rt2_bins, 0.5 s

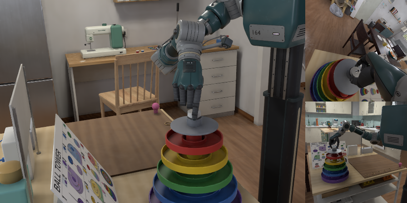R 562 83 295, 0 1 -100, 77 64 0, 20, tips 16 23 124, 14 72 126, 6 45 69, -10 42 63, -21 40 57. Base. Camera 1191 636 616, -62 -71 -33, -74 67 -5

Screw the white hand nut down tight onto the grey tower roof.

0 128 128 128 128 128 128 228 110 135 127 144 121 127 128 128 128 128 128 128 128 128 128 128 128 128
